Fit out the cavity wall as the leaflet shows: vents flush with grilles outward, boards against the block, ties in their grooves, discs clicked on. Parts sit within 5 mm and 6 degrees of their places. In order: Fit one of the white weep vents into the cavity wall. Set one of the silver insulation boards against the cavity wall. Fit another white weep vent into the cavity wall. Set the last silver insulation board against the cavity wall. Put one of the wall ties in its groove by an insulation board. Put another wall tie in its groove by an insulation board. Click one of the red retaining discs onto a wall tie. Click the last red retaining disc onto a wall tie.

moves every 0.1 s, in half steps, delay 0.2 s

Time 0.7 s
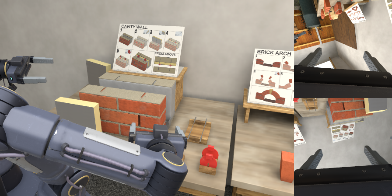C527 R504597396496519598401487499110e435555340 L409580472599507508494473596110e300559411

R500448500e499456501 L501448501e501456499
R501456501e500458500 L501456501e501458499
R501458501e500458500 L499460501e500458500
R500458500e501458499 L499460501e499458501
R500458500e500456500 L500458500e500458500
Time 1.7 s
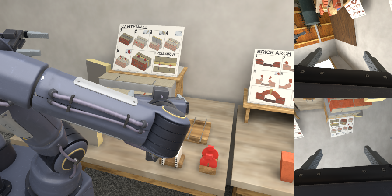C527 R504572396496519598401487499110e435532340 L409556472599507508494473596110e300536410

hold
hold
L501500501
hold
hold
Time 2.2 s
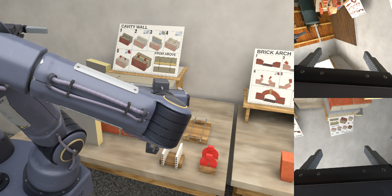C527 R504569396496519598401487499110e436525340 L409552472599507508495473596110e300529411

hold
R499502501497498500500
R497512506492496500500
R494524511483494497500
R493538516475492497500
R492550517466488497500
R492562514460484497500
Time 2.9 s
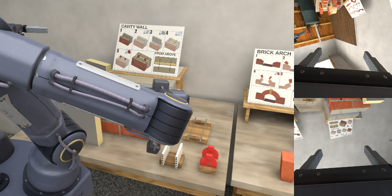C527 R504571397494525597401488497110e436524341 L409552472599507508494473596110e300529411

R490572510452480495500
R490580501448476493500
R491588492442470490500
R496590482438466489500e543480554
R500592472436460488500e548480559
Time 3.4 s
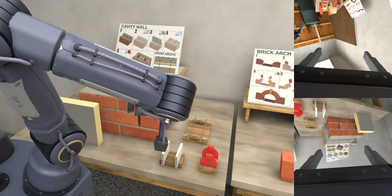C527 R501588400482559579402489486110e442519349 L409552472599507508494473596110e300529411

R507588462436454488500e553486558
R517582455436448485500e557492556
R529576450438440483500e563498556
R541570453443434483500e570502555
R552566462450428485500e574510553
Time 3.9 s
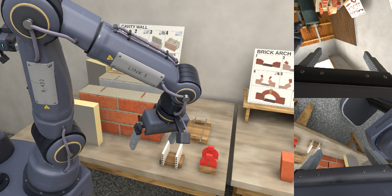C527 R502612392471592524412483456110e455515364 L409552472599507508494473596110e300529411

R561564476456422485500e577518551
R568564497465418487500e578526543
R571566517472414489500e582534539
R570570541483412492500e581540535
R561576563491412494500e579544528
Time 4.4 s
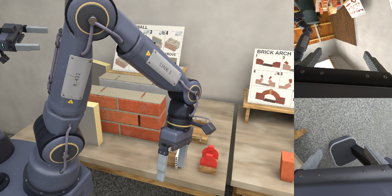C527 R516630384487594468451466420110e475519377 L409552472599507508494473596110e300529411

R549578585501414496500e575550521
R534582604510414499500e574556514
R518576616517420500500e568558508
R502570626521424501500e564562504
R487560630527430501500e558562498
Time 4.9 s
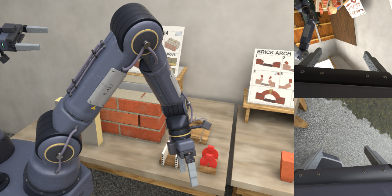C527 R531650402520592466520462410110e496531384 L409552472599507508494473596110e300529411

R475550633531434503500e552562493
R467536625533442501500e544558490
R462522615533450501500e537556489
R458510608533456501500e532554484
R461500591531462500500e527546484
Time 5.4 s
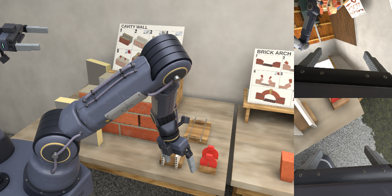C527 R528665435528596505572482432110e511548384 L409552472599507508494473596110e300529411

R462494581528468500500e523542486
R468490567525474500500e518536487
R473488552521478498500e514532489
R480488537516484499500e510522490
R486490526511490500500e506514491
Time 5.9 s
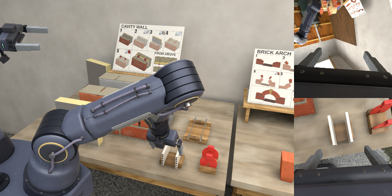C527 R518666460521590538590497457110e518560381 L409552472599507508494473596110e300529411

R493494513e503510494
Re501504499
hold
hold
hold
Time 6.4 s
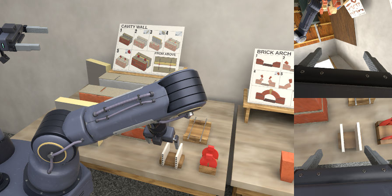C527 R515664466517587547593500465110e519564379 L409552472599507508495473596110e300529411

hold
hold
R499498499
hold
R497498497
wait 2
R500504500500500500481
R499510501500498500460
R500516503500498500460
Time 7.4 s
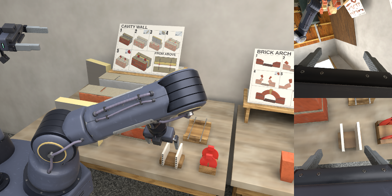C527 R515664465518587547593500464110e519563379 L409552472599507508494473596110e300529411

R500520503500500500460
R500522503
R499526504500500500460
R503540508500500500460
R504552513501500499464
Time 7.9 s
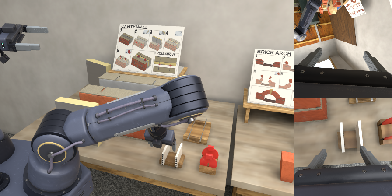C527 R515669466517587546594500465080e521568380 L409552472599507508494473596110e300529411

R504554513
R501550510500500500500
R501538507
R500526506
R500512503
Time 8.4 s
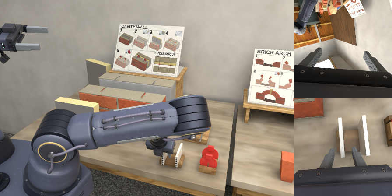C527 R516681469517587547594500465037e525582383 L409552472599507508494473596110e300529411

hold
hold
R500498497500500500466
hold
R499498499
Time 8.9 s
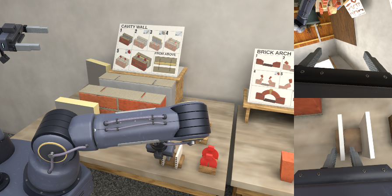C527 R516685470517587547594500465034e525586384 L409552472599507508494473596110e300529411

hold
hold
hold
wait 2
R499488499
R499476499
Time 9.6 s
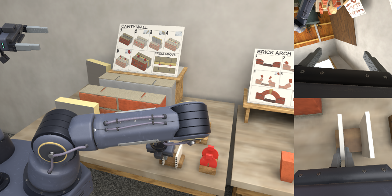C527 R516685470517587547594500465008e525586384 L409552472599507508494473596110e300529411

R500466500
R499462499
R497448500
R492432503
R463436514
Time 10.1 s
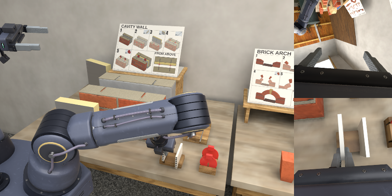C527 R516678470517587547594500465008e524580384 L409552472599507508494473596110e300529411

R431454524
R407474534
R397490539
R396498543
R403498547
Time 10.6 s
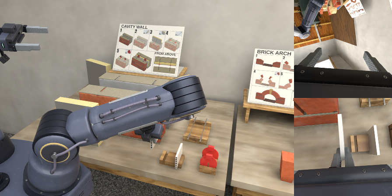C527 R502666476517587547594500465008e522571389 L409552472599507508494473596110e300529411

R422498556
R444500560
R468500550
R483498534
R494498517
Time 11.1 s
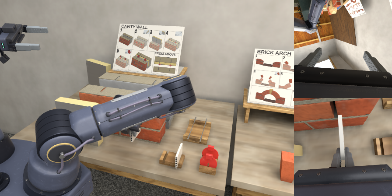C527 R481666490517587546594500465008e520579411 L409552472599507508494473596110e300529411

hold
hold
R500498497
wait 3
R501498504
R503498511
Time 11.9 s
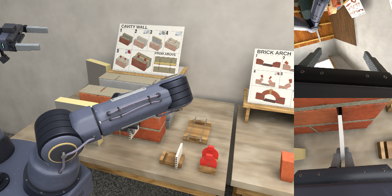C527 R480666493517587547594500465008e519580415 L409552472599507508494473596110e300529411

R504498516
R504498516
R506498514
R506498511e500508503
R503498506
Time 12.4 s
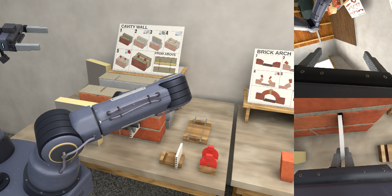C527 R481666497517587547594500465008e518580417 L409552472599507508494473596110e300529411

R503498506
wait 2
R500498497
R497498489
R493498482
R491498477
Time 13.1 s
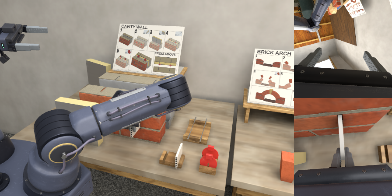C527 R482666497517587546594500465008e518581417 L409552472599507508494473596110e300529411

hold
hold
hold
R500498503
R503498508
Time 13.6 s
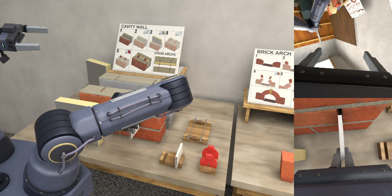C527 R481666494517587547594500465008e519581415 L409552472599507508494473596110e300529411

R503500511
R504500513
R504498513
R504498510
hold
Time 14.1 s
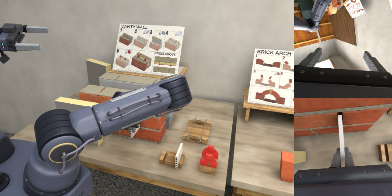C527 R481666496517587547594500465008e518581417 L409552472599507508494473596110e300529411

hold
hold
R499498496
R494498489
R493498482
R493498479
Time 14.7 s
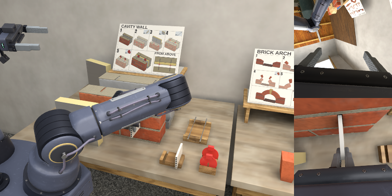C527 R482666497517587546594500465008e518581417 L409552472599507508494473596110e300529411

R496498484
hold
hold
hold
R499500504
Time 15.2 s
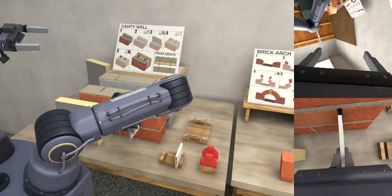C527 R480666494517587547594500465008e519580416 L409552472599507508494473596110e300529411

R501500510
R503500514
R504498513
R504498513
R504498510
R501498507
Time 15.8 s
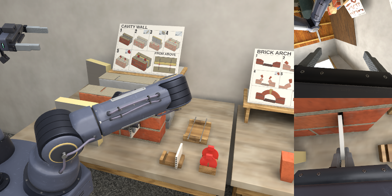C527 R481666497517587547594500465008e518581417 L409552472599507508494473596110e300529411

hold
hold
R500498497
R496498490
R493498482
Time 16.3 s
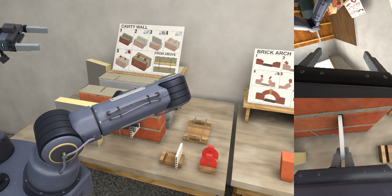C527 R481666497517587546594500465008e518580418 L409552472599507508494473596110e300529411

R493498479
R496498484
hold
hold
hold
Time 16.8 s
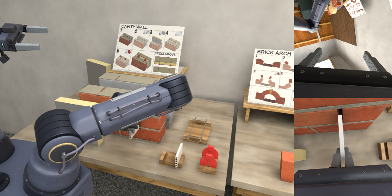C527 R480666494517587547594500465008e518580416 L409552472599507508494473596110e300529411

R503498503
R504498507e500508503
R506498511
R504500513
R504498513
R504498510
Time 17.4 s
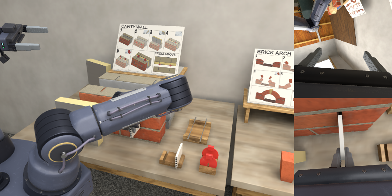C527 R482666496517587547594500465008e518581416 L409552472599507508494473596110e300529411

hold
R503498506
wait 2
R500498497
R497498489
R493498482
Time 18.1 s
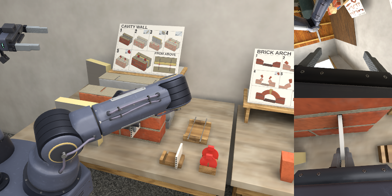C527 R482666497517587546594500465008e518581417 L409552472599507508494473596110e300529411

R493498479
R494498486
hold
hold
hold
